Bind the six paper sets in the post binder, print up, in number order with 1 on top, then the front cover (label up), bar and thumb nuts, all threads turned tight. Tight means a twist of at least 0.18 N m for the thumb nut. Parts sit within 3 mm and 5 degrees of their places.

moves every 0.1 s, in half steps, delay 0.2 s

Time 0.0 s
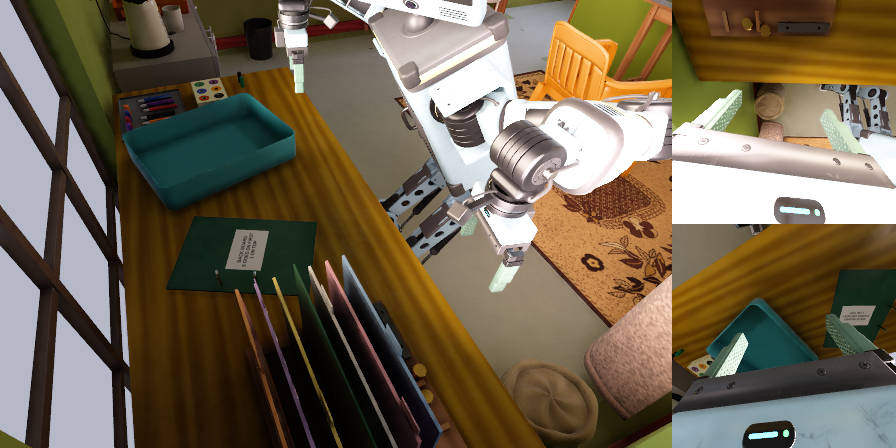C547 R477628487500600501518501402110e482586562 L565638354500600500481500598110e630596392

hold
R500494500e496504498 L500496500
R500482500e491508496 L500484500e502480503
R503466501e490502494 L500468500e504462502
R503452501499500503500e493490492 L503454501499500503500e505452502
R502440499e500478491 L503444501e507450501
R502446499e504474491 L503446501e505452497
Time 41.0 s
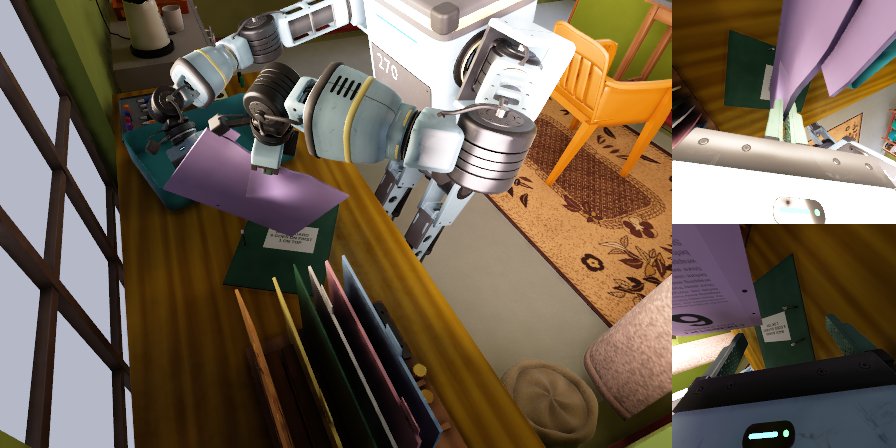C547 R431670429547574452420559513110e453614514 L470630401481591536508465593005e553584358

L522496502519470510500
L522496502518470513500
L521496501518470513500e564506489
L521494501519470510500e559506492
L521494501519472510500
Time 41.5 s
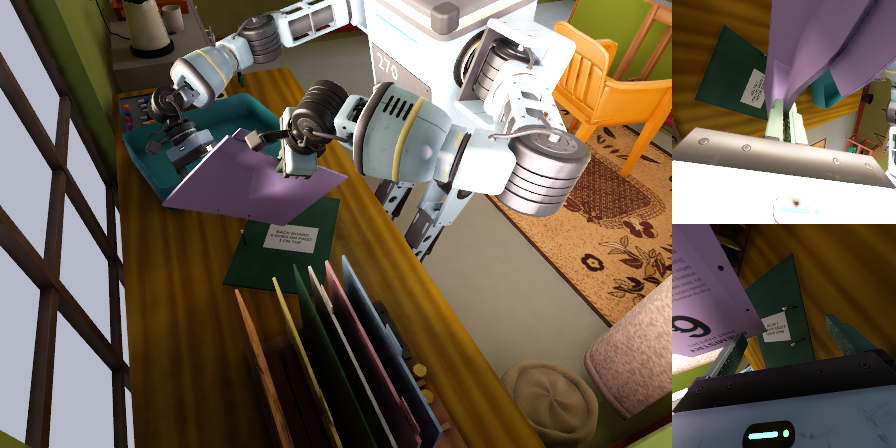C547 R431670429547574452421559513110e453614514 L476630402460581542487449585005e570588353

L520502503519472510500
L518500504522474511500
L514508506525478514500
L509514509526482516500
L505518513527486517500
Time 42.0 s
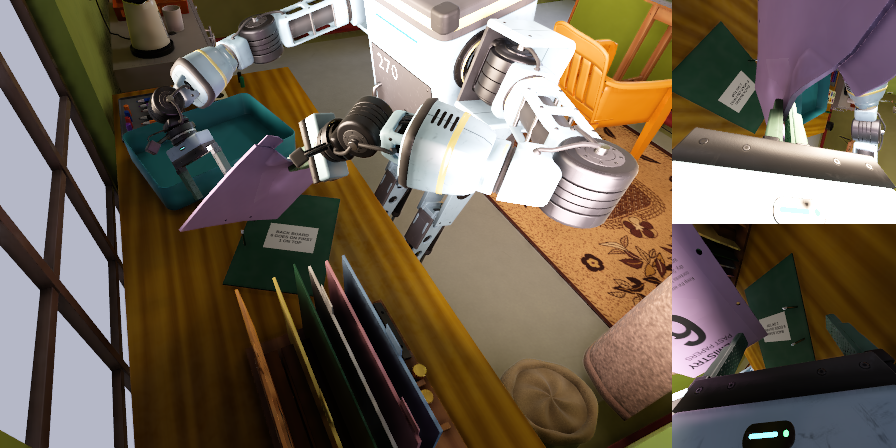C547 R431670429547574452420559513110e454614514 L481629403440568542472433569005e586591351

L504520516528490519500
L504524516531490520500
L503524514530490518500
L503520514523494515500
L501516511516498510500
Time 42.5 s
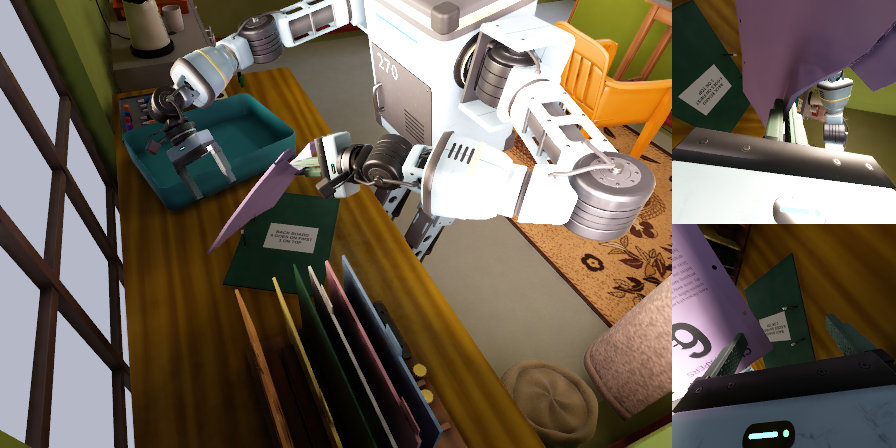C547 R431670429547574452421559513110e454614514 L483634406424544548478413545005e595598352

L500514509514498509500
L499514507513498507500
L500514504513498507500
L503514505513498507500
L503516505510500506500
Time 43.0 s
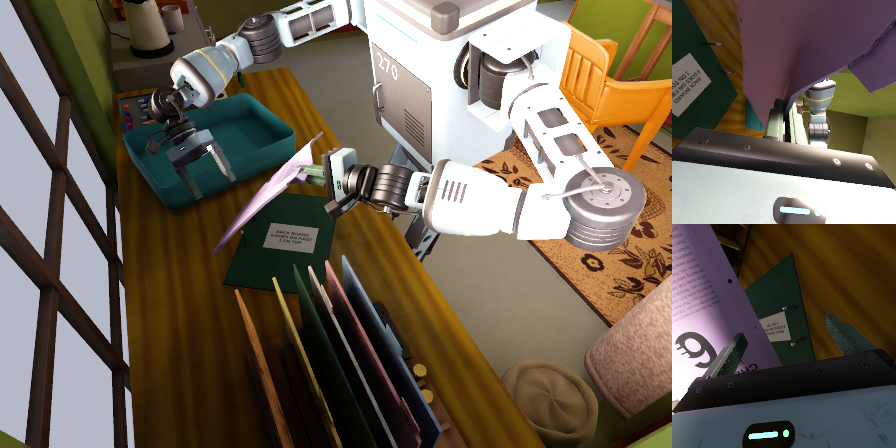C547 R431670429547574452421559513110e454614514 L483639409419529551485406530005e597606352

L501516506510500506500e508544511
L503514505512500505500e509542513
L504514507512500505500e511548517
L503516505510500506500e513552520
L500524509515502508500e512572532
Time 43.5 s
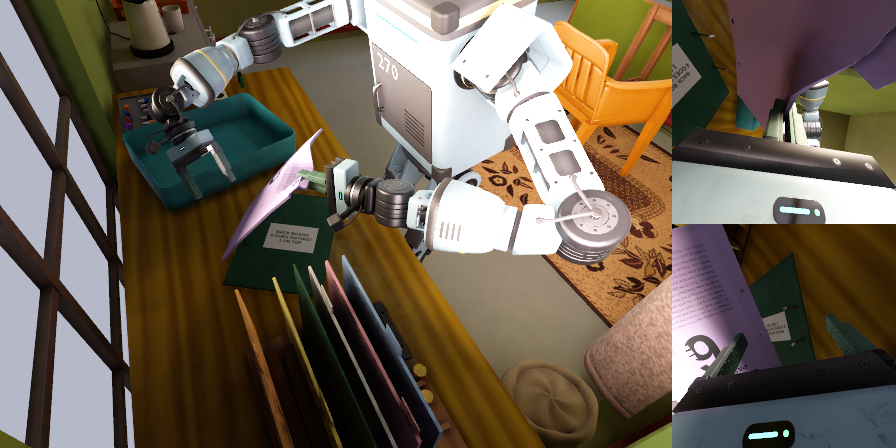C547 R431670429547574452421559513110e454614514 L484643411417518553491402519005e600619355

L498534513521502510500e514596549
L499530507517500507500e513578543
hold
hold
hold
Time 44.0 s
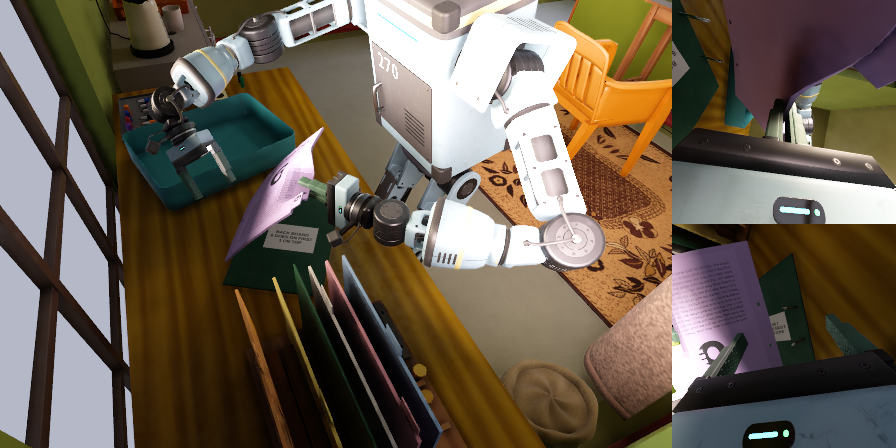C547 R431670429547574452421559513110e454614513 L484649413417504556498400504005e604638365

L496514505504500503500
L490524507509500504500e498554535
L489522506e495550534
L490512503503500501500
L494504501
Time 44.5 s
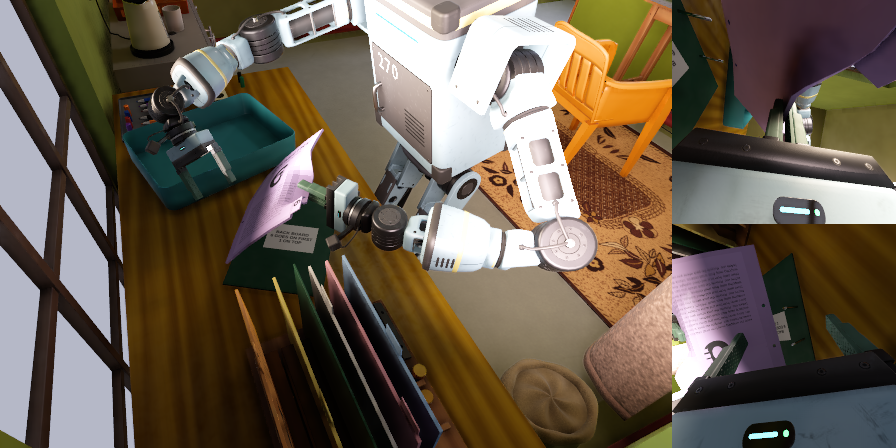C547 R431670429547574453421559513110e454614514 L483652414417501556499400501005e604644368

hold
hold
hold
hold
L497506504
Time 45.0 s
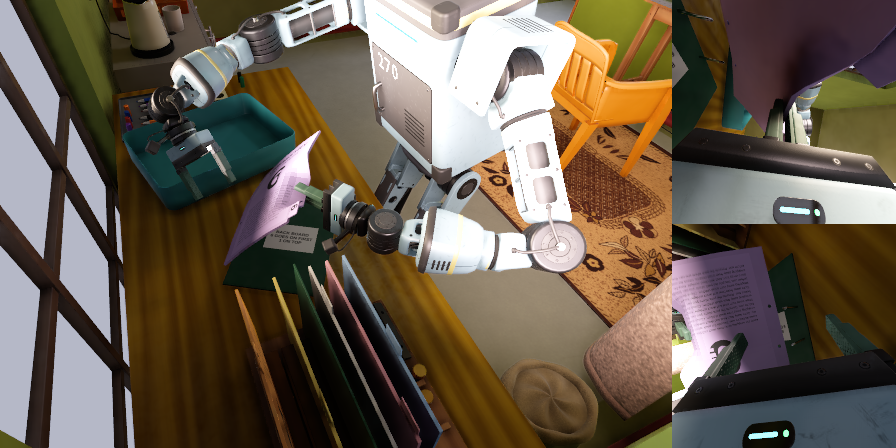C547 R431670429547574452421559513110e454614514 L482654414417500556500400500005e603647370

L492512506
L488518511e490528521
L486524512e491532525
L491528509501498502500e495526521
L501524506e502518517
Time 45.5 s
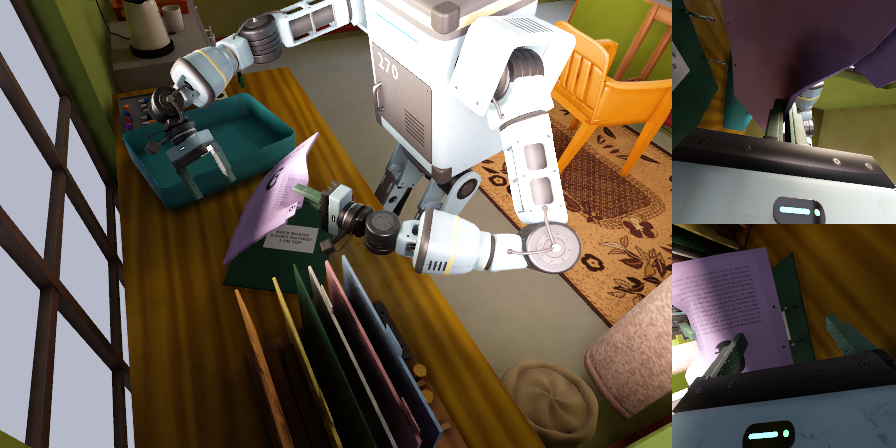C547 R431670429547574452421559513110e454614514 L480656416418500557500400500005e601650372

L512524501e513512516
L517520498e519508515
L521522498e522508516
L521524498e522508516
L521524496e520508517
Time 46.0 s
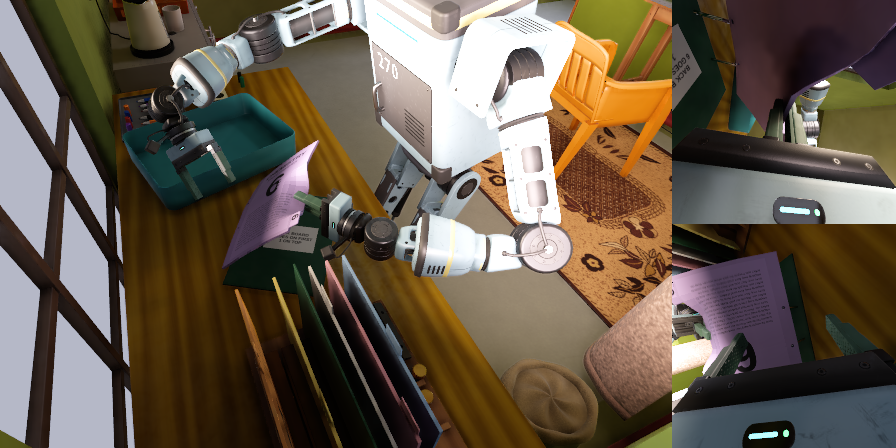C547 R431669429547574452420559513110e454614513 L481663417417499556501400500005e603654377

L519526497499500498500e520510517
L519528497e518510518
L520526499e518508518
L515518499e514504513
L511514499e509504509
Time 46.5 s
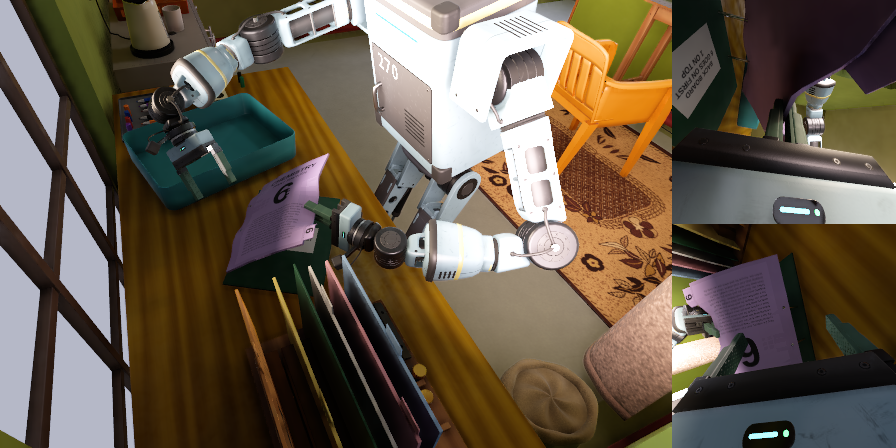C547 R431670429547574453421559513110e454615514 L487670416417500556500400500005e608657382

Le505502504
hold
hold
hold
hold
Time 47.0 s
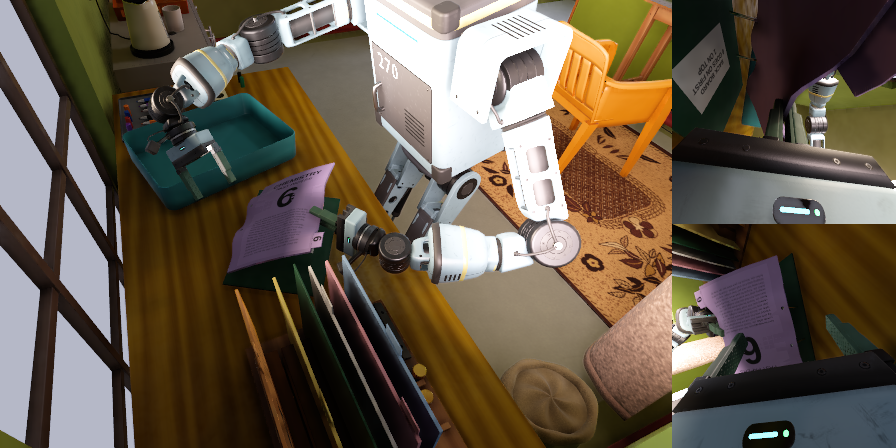C547 R431669429547574452420559513110e454614513 L489673416417500556500400500005e610657384

hold
L502500499
hold
L504502498
L504506498
L504510498
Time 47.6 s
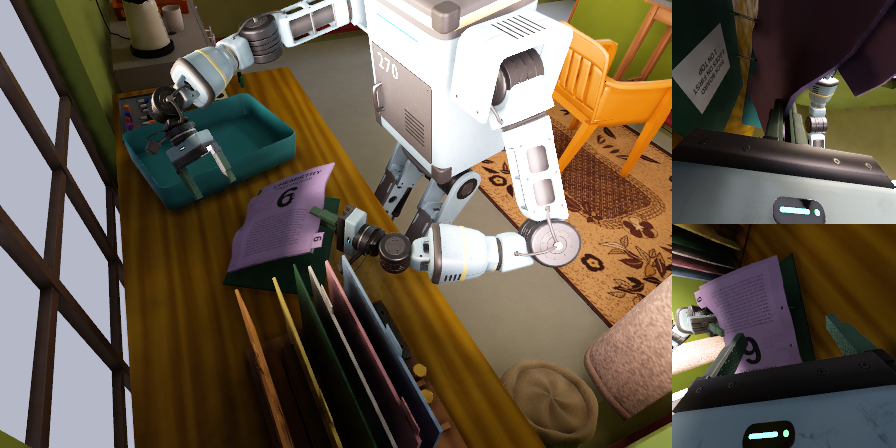C547 R431670429547574452421559513110e454614513 L489673416417500556500400500005e611657384

L502512499
L502514499
L503516501498500496500
L504520500498500492500
L504524500498500488500
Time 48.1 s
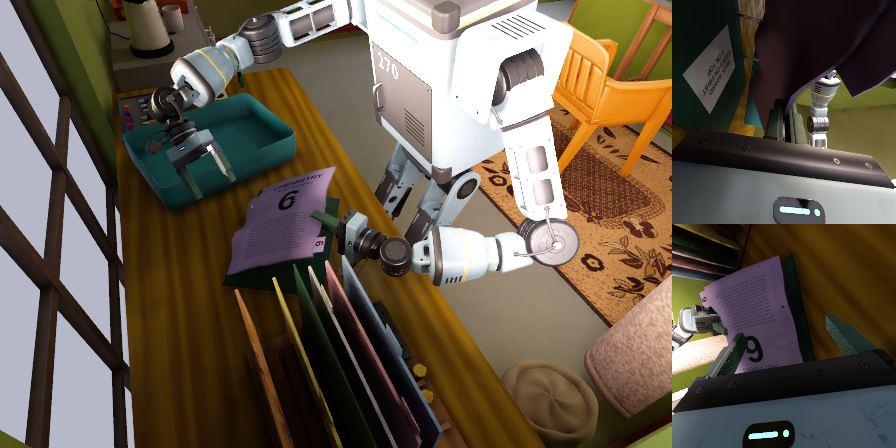C547 R431670429547574452421559513110e454614513 L490676416417500556499400500005e611658385

L504528500498500483500
L504526500499500480500
L504522500497500481500
L502516499499502485500
L500508500500502491500
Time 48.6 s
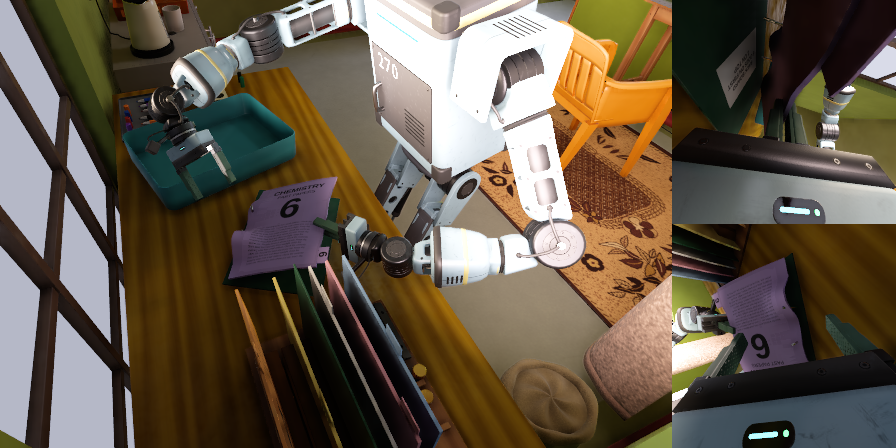C547 R431670429547574452421559513110e454614513 L491683415418514556485401502005e611654380

hold
hold
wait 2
L499500503
L498500505
hold
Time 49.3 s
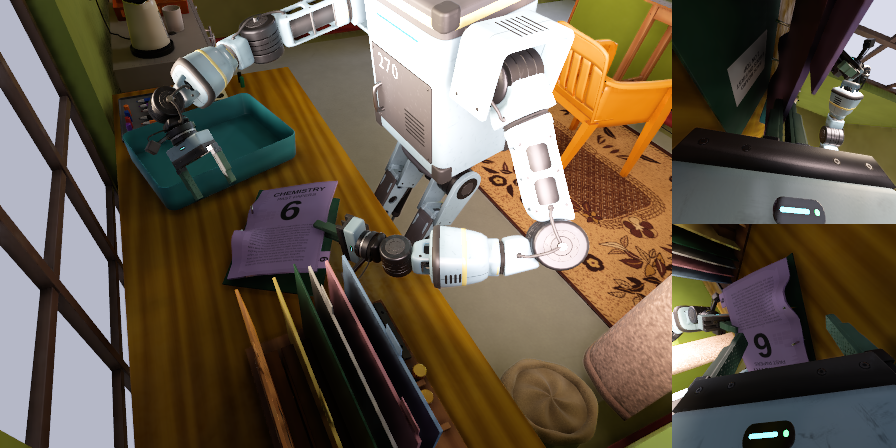C547 R431670429547574452421559513110e454614513 L492684415419519556479402503005e609651376

hold
L500500500
L501500497
L503500496
hold
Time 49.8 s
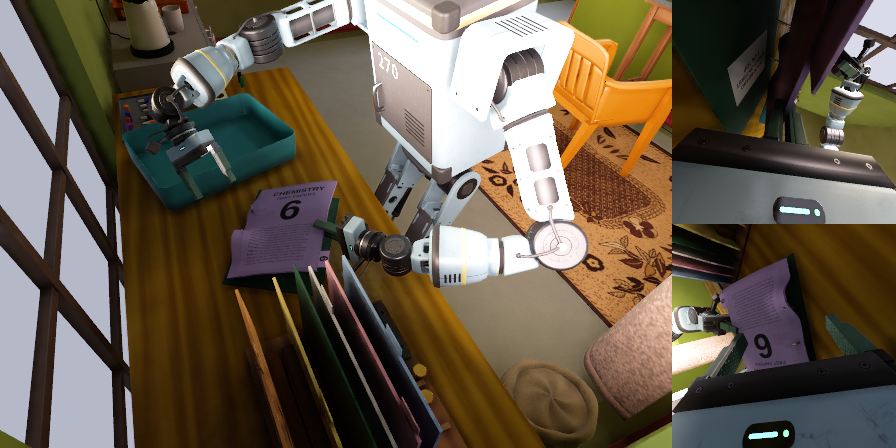C547 R431670429547574452421559513110e454614513 L492684416419519556479402503005e609651377

hold
hold
hold
L500494500501500502500
L497488499500500504500
L496480500501500506500
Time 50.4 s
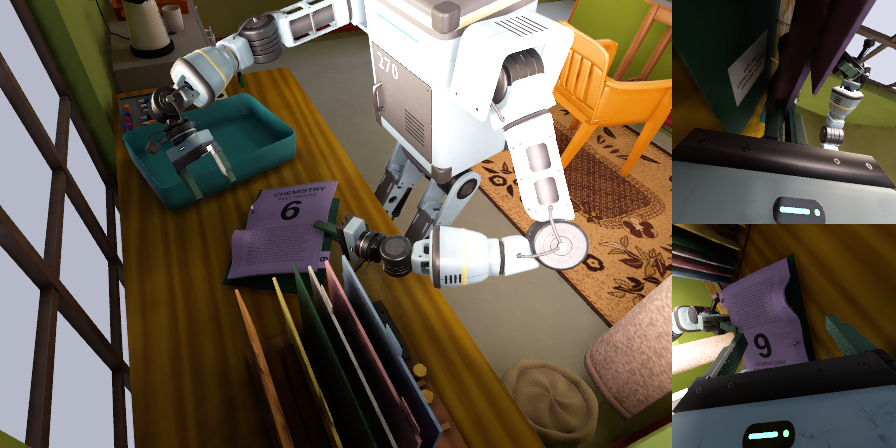C547 R431670429547574452421559513110e454614513 L492684415420518556480402503005e609651377

L495476503502500508500
L496480502502500508500
L496486502501500506500
L498492501
hold
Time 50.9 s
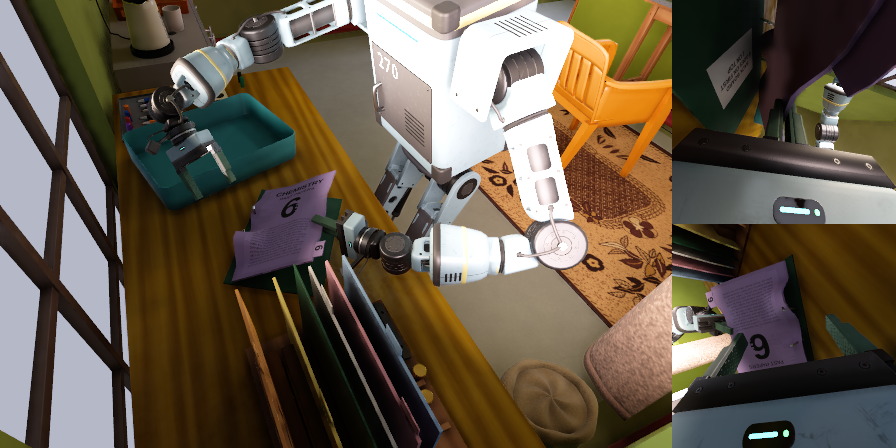C547 R431670429547574452421559513110e454614513 L491680416418513556485401502005e610652378

hold
L501498502
hold
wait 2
L502500499e497496495
L502502499502502499500e496496493
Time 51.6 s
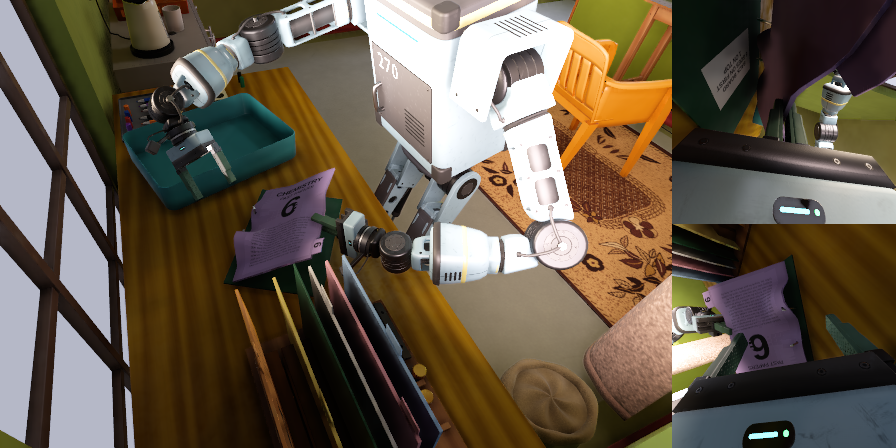C547 R431670429547574452421559513110e454614513 L490679416418513556486401502005e610652378

L502504499501504497500
L502508499501504497500
L503512501500502496500
L503516501501502493500
L504518500500502491500
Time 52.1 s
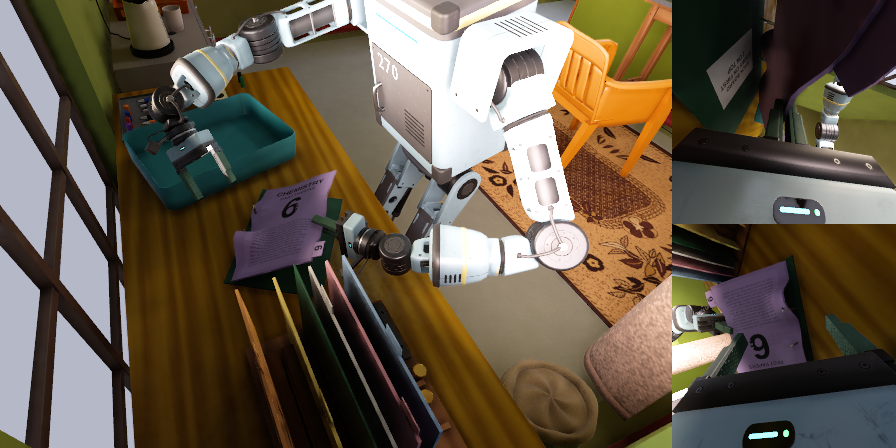C547 R431670429547574452420559513110e454614514 L491680415419514557484401502005e609651377

L504520500498500492500
L503516501498500492500
L502510499
L500504500499500498500
L500502500
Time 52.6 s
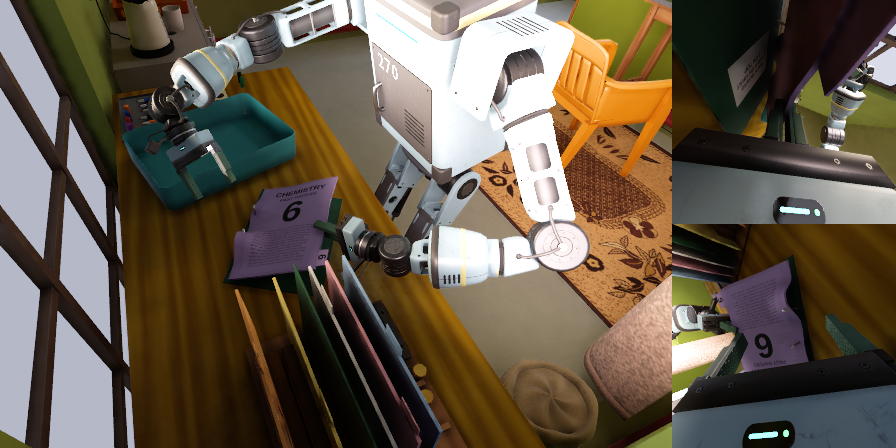C547 R431670429547574452421559513110e454614514 L492685415421521557477403503005e608650375

hold
hold
hold
L500506500500500496500
L502514499498500492500
L501524502497500486500
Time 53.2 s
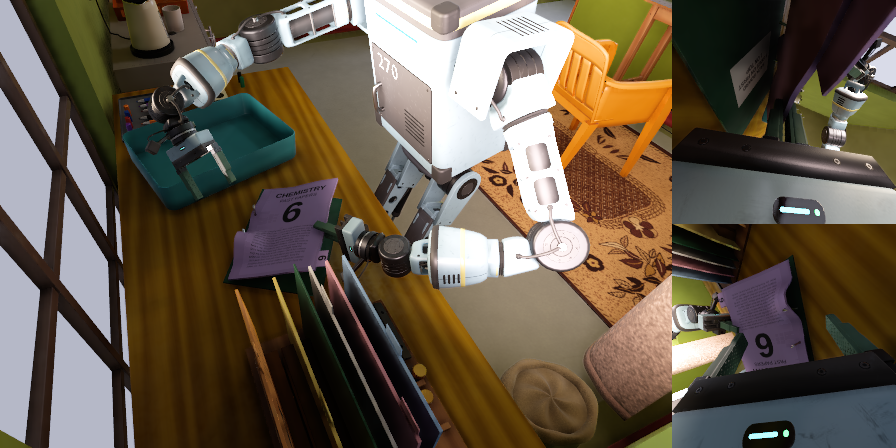C547 R431670429547574452421559513110e454614514 L492685415421522557476403504005e608649374

L499532503499502480500
L499534503497502477500
L501532502496502475500
L500524500496500479500
L500516500497500486500
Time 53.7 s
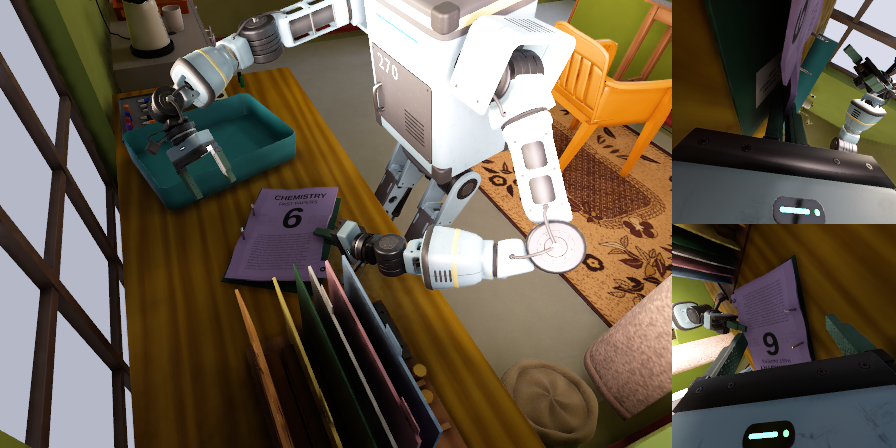C547 R431670429547574452421559513110e454614514 L492693416426536557460408506005e603644369

L500508500
hold
hold
hold
hold
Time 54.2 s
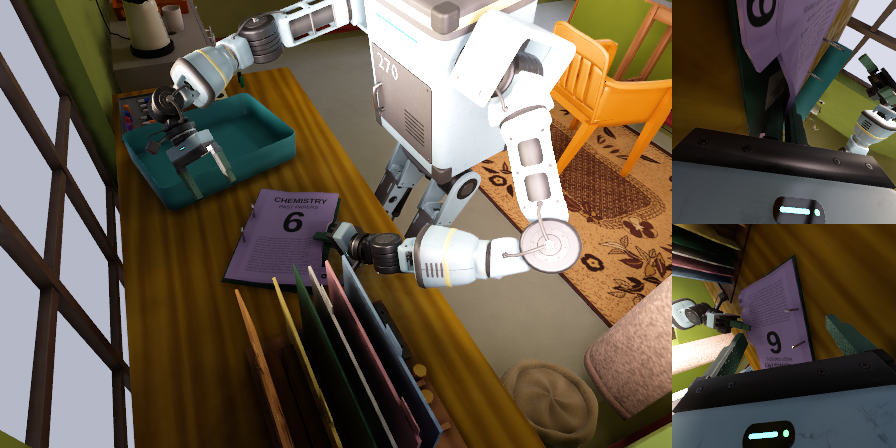C547 R431670429547574452421559513110e454614514 L492696415429543556452412508005e598640364

L500500500500500500510
L500500500500500500509
hold
hold
hold
hold
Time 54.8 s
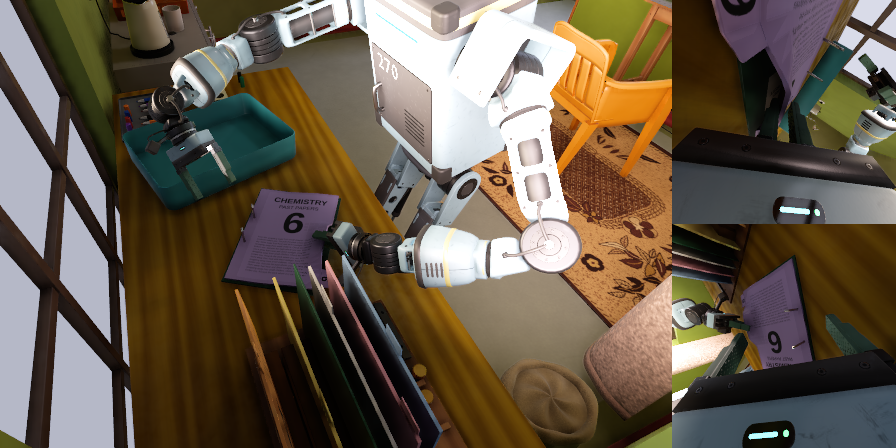C547 R431670429547574452421559513110e454614514 L492696415429543556452412508014e598640364

L506498499
L515498499
L525492496
L536484495
L541472492500502500500
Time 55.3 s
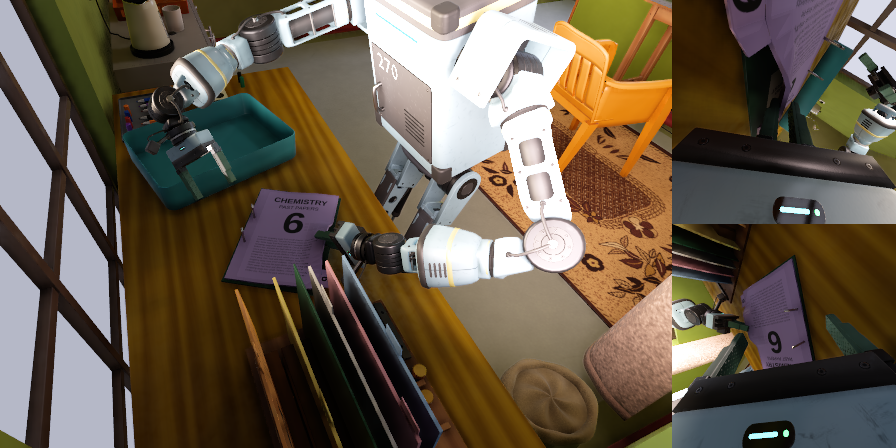C547 R431670429547574452421559513110e454614514 L494696415429543556452412508014e599639364

L541458492497504499500
L536448490495510498500
L528444490490516498500
L520444487487522500500
L514450484484528499500
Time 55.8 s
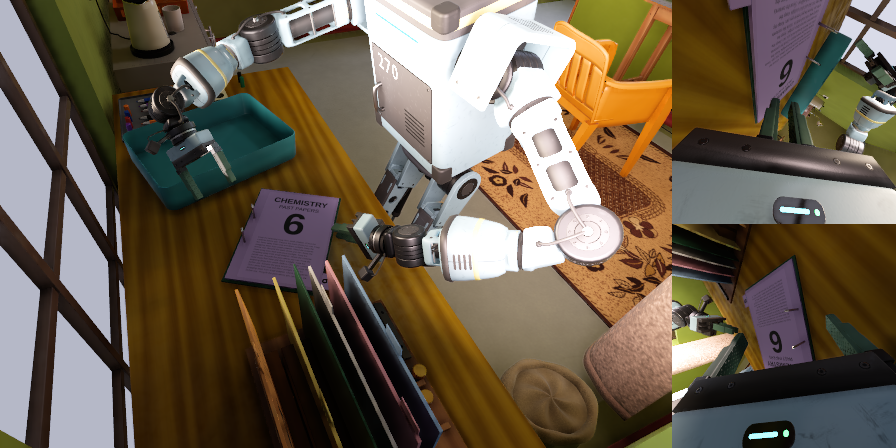C547 R431670429547574452421559513110e454614514 L505685413433546558452413513014e607628361

L513456482483532498503
L512456480480532497500
L512458480480532497500
L512458480480532497500
L512458480480532497500
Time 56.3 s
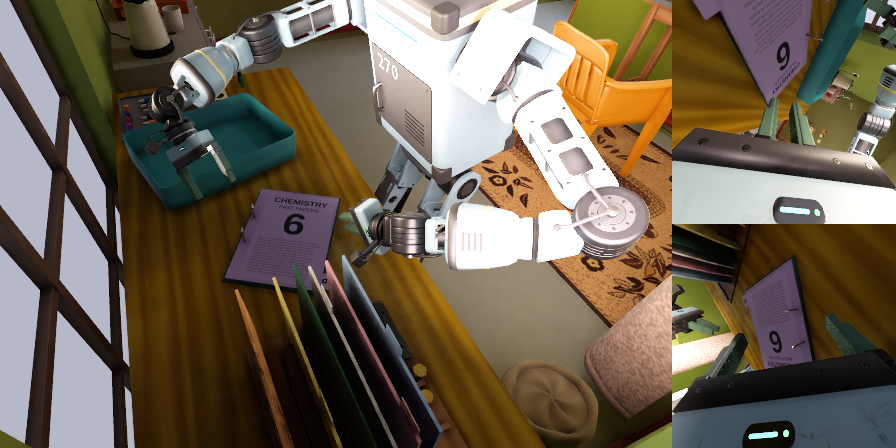C547 R431670429547574452421559513110e454614514 L509672408450557565457418539017e608617357

L514456479481532499500
L513458477481532499500
L513458477480532497500e476488492
L511458478480532497503e476490492
L513458477480530497500e472496494
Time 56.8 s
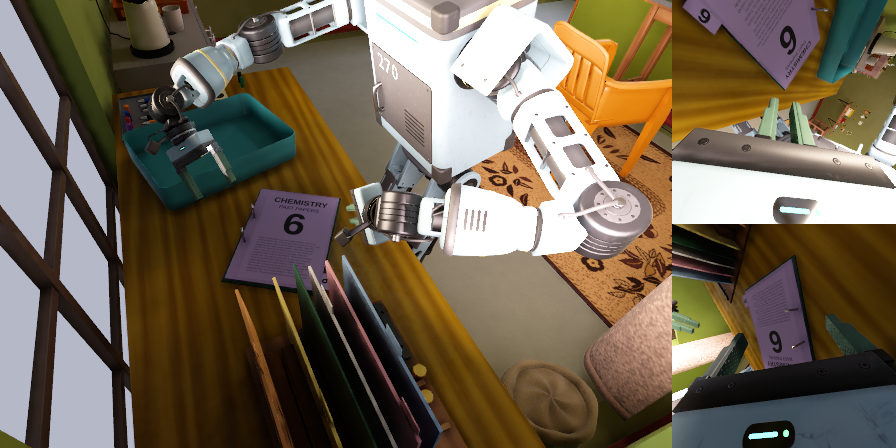C547 R431670429547574452421559513110e454614514 L512662403469569566469428562017e604613355

L513458477480530497500
L512458476480532497500
L512456476480532497500
L512458476481532499500
L512456476481532499500
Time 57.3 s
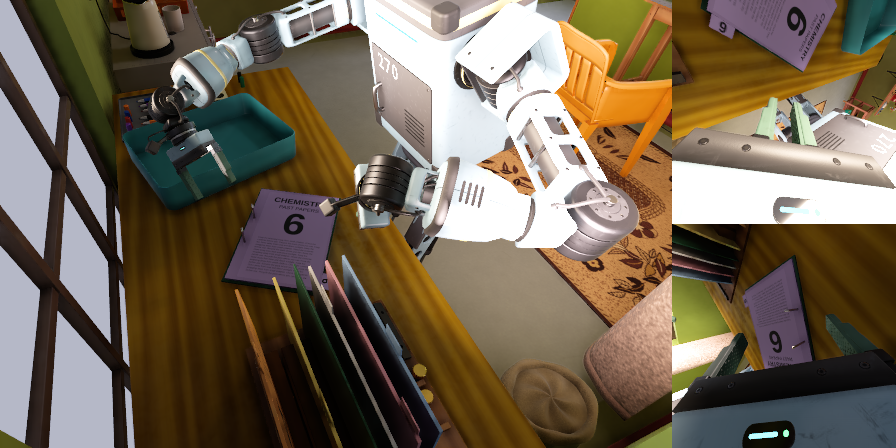C547 R431670429547574452420559513110e454614514 L516649395492582556491443582020e597612353

L512456476480532497500
L511456474480532497500
L510458472480532497500
L510458472480532497500e469472496
L509460470480532497500e475458495
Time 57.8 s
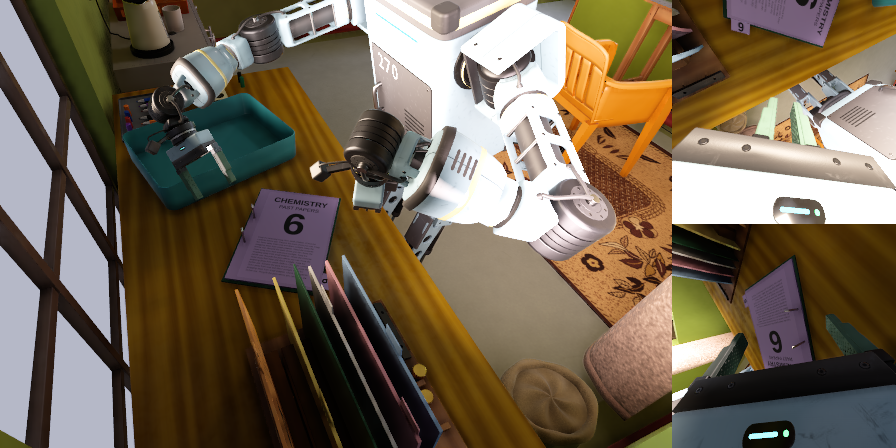C547 R431670429547574452421559513110e454614514 L519636388508591541516459590020e587611352

L506466463480530497500e479458495
L501480454480530497500e483458498
L493492443480532497500e486452498
L486502430482534496500e487450500
L482514422481532494500e485462501
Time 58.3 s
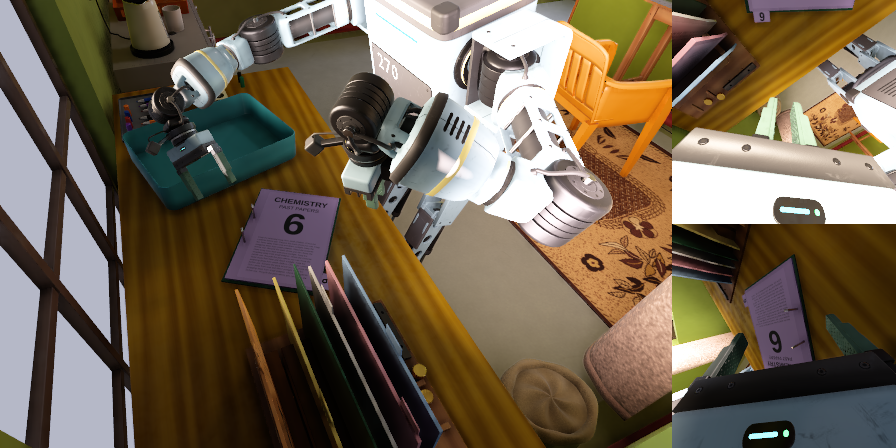C547 R431670429547574452421559513110e454615514 L521628378520596519541474587020e581601351

L478516419482532496500e483470502
L478520419482532496500e481476503
L477520417480532497500e484476504
L477518417480534497500e484474504
L477520417482534496500e484484504
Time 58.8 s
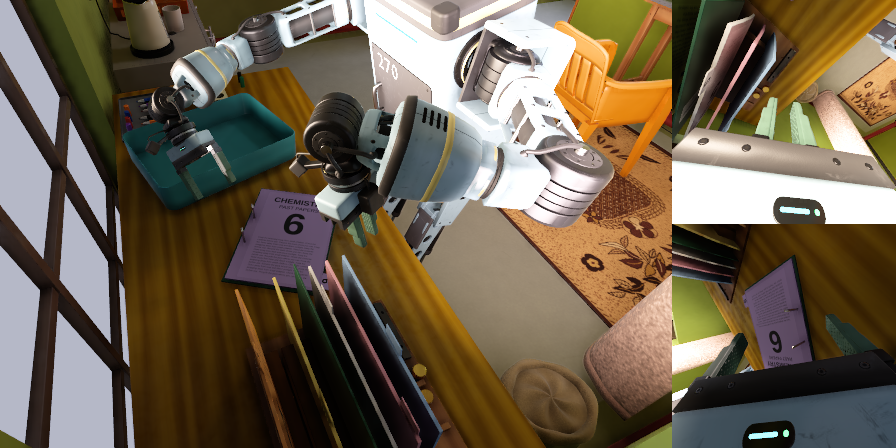C547 R431670429547574452421559513110e454614514 L516632357528596496565484575020e576591351

L475522418482532496500
L473518417480532497500
L475520423482532496500
L478516432485528497500
L482512448488522499500
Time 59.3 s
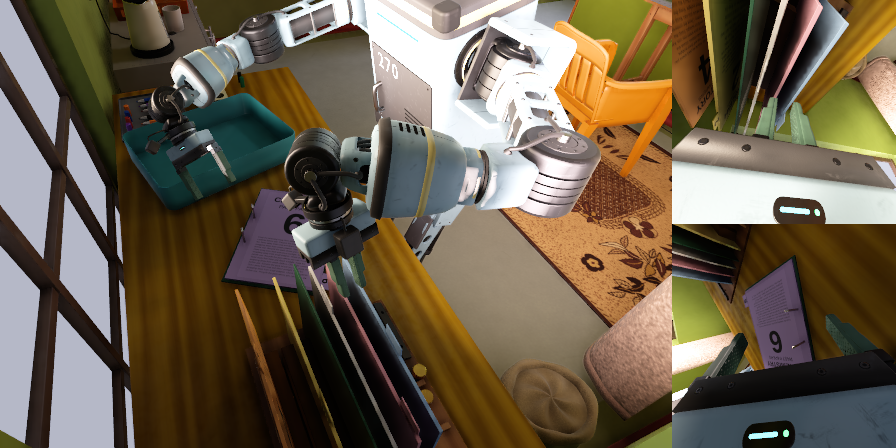C547 R431670429547574452421559513110e454614513 L510636334528592472584491554020e572588352

L487510466491516500500
L493506481
L498502492498504501500
L499502498498502501500
hold
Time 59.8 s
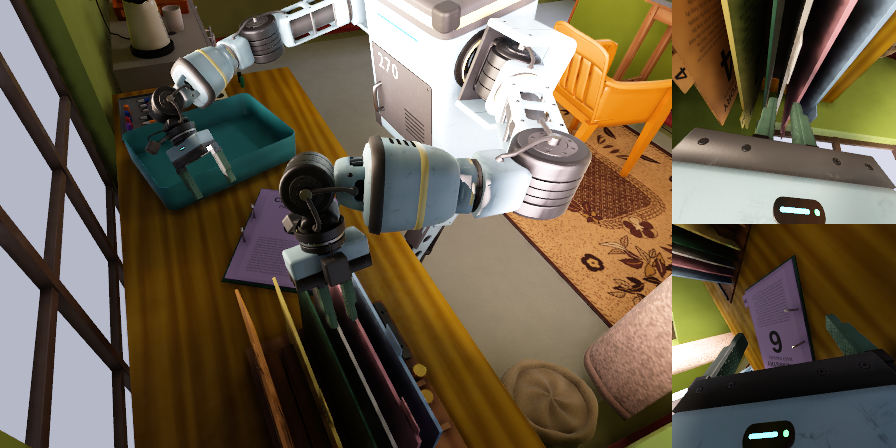C547 R431670429547574452420559513110e454614513 L507638324524589461591493541020e570589353

hold
hold
L498508501
L497520499
L497534499
L500544500500500500497
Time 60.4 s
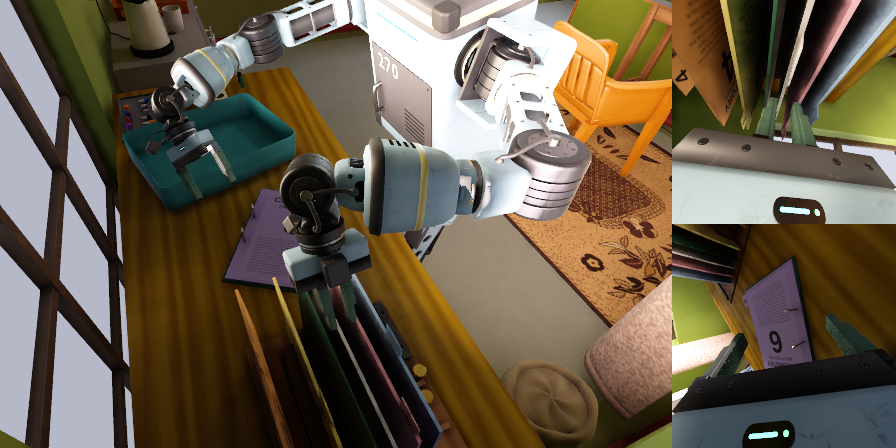C547 R431670429547574452420559513110e454614513 L506640324523589460591494541020e570589353

L500546500
L503542501e499508498
L501530502
L501520502
L500506500
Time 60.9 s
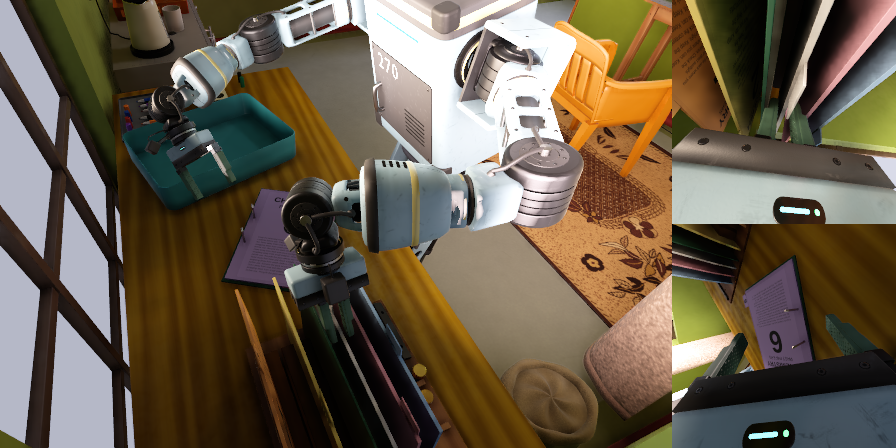C547 R431670429547574453421559513110e454614513 L506651324524589460591494541017e569593352

hold
hold
L500500500500500500483
hold
hold
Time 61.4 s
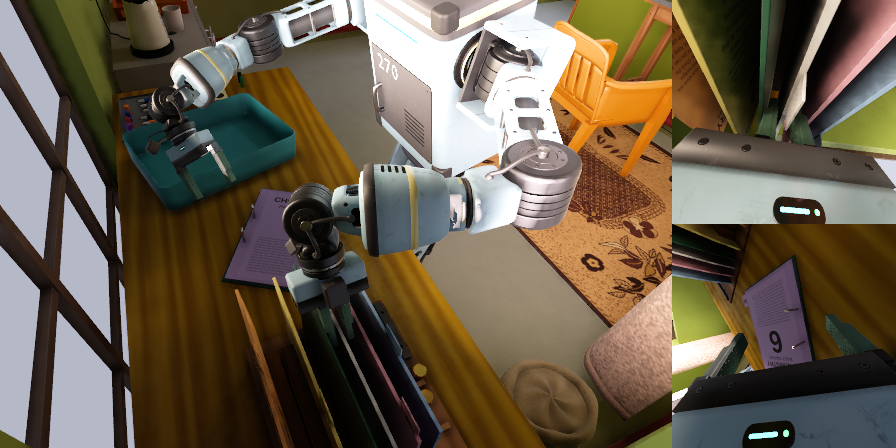C547 R431670429547574452421559513110e453614514 L506652324523589460591494541016e569593352

hold
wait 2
L497492499
L497480499
L497464499
L497452499
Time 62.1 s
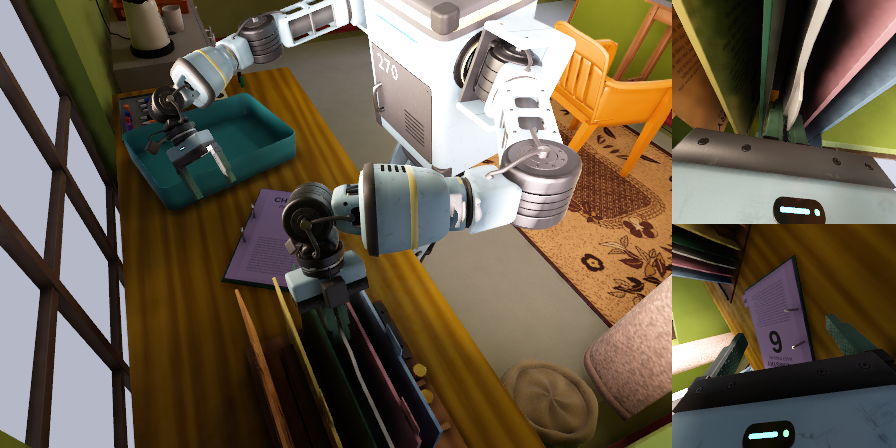C547 R431670429547574452421559513110e453614514 L506652324523589460591494541005e569593352

L494442505
L488440515
L482452534
L474464554
L465478577499498498500e461484511
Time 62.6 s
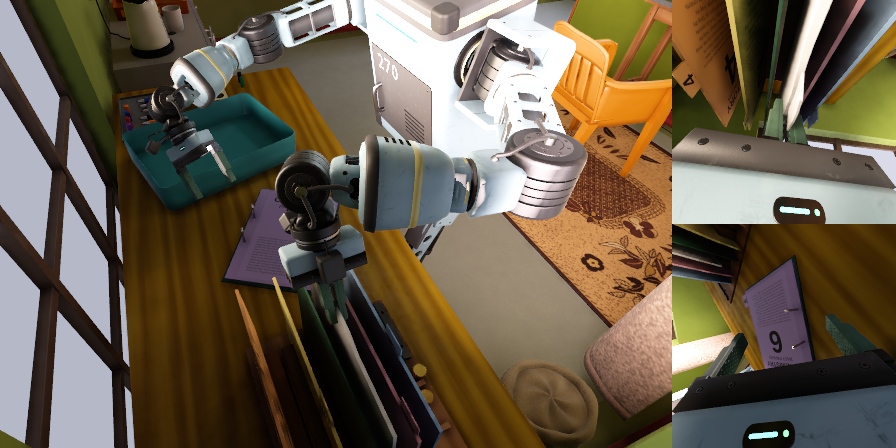C547 R431670429547574452420559513110e453614514 L505639325523589460591494541005e568589353

L458490592e448476518
L455496600501498497500e443462525
L453496601e438450532
L453496601500498500500e434454537
L455496600500498500500e436454542
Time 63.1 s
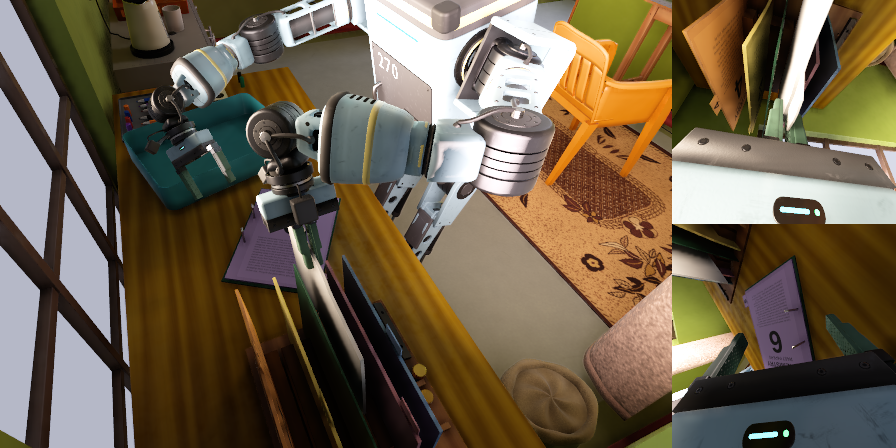C547 R431669429547574452420559513110e454614513 L494633349525589461591493542005e557583357

L455494600499498498500e434468546
L456494602499498498500e430472552
L456500602501498497500e431474558
L455496600e433480562
L456492597500496500500
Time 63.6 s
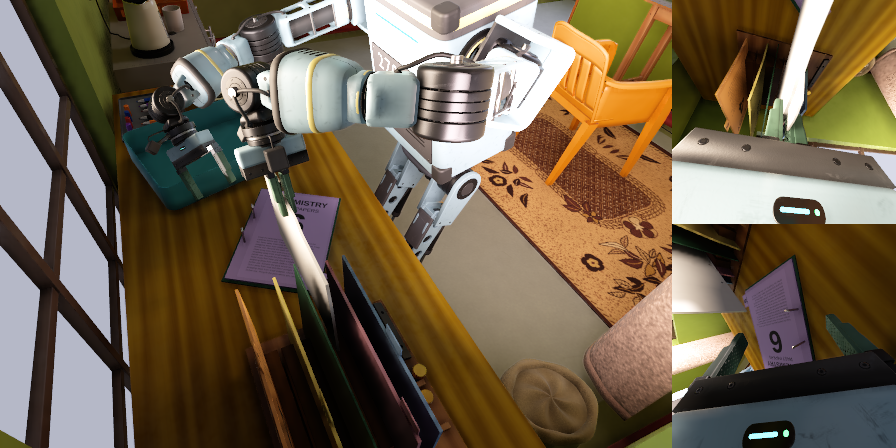C547 R431670429547574453421559513110e454614514 L481632376526588461590493544005e539572369

L462496592502496499500
L473492575509494500500e462492544
L488488556513490500500e484480531
L506482533521484501500e505482504
L517478516525480500500e522496477
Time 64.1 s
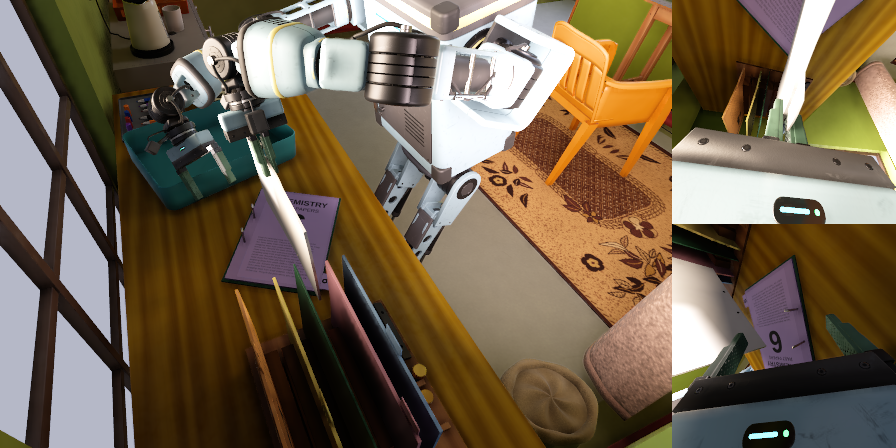C547 R431670429547574452421559513110e454614514 L471630399528590466588490547005e524569384

L525478505530478500500e530506462
L528476501530478500500e535506459
L528474501530478500500e537500463
L526476502530478498500
L526472502531478499500
